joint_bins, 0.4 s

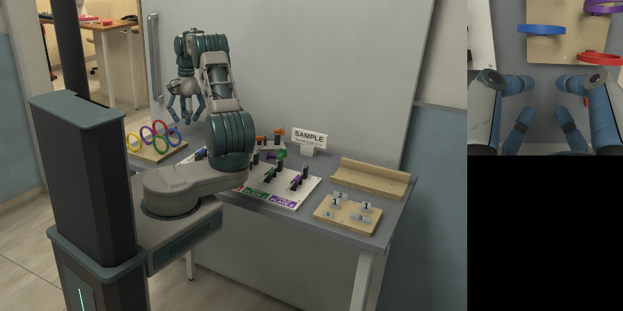R joints 23 -80 43 63 -11 74 10, 453 359 96, -5 2 -100, 54 84 -1, 45, tips 0 -32 157, 32 0 158, 0 32 157, -33 0 157. Torso joints 574. Base. Camera -541 -725 682, 68 58 -45, 65 -76 1

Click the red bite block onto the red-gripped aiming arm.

60 180 162 84 154 138 207 72 128 128 128 128 128 128 128 128 128 128 128 128 128 128 128 128
